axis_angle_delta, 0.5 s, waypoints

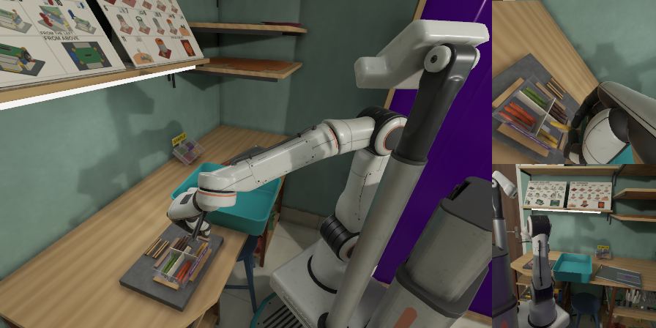R 335 382 96, 13 -31 -94, 88 47 -4, 0, tips 25 54 155, 26 78 157, 10 62 94, -14 59 83, -31 58 76. Base. Camera -177 585 652, 69 -52 -49, -58 -81 4

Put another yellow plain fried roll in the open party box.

position: -0.3 0.1 -2.1; rotation: -0.44 0.20 0.88 1.1; thumb: 0.1 0.4 -0.2; index: 0.1 -0.2 -0.1; middle: 0.0 0.0 0.1; ring: 0.0 0.0 0.0; little: 0.1 0.0 0.1
base: 0.0 0.0 0.0
